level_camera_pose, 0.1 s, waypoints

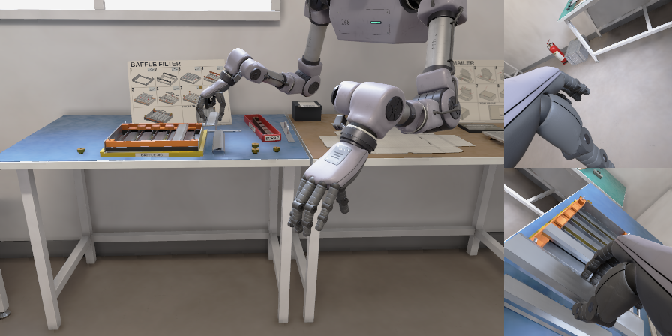R -143 342 1469, 0 100 -3, -100 0 -5, 36, tips 15 20 124, 23 70 125, 5 70 125, -12 42 56, -27 39 52. L 129 340 680, 0 100 0, 84 0 54, 96, tips 15 12 123, 26 -105 124, 5 -106 125, -16 -106 122, -40 -102 103. Base. Camera 1225, 0 34 94, 100 -1 0
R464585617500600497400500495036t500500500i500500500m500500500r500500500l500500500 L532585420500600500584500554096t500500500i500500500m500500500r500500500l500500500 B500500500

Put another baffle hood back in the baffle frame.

R439585615500600500400500495021t501512498i500496499m500494498l500501499 B500499500
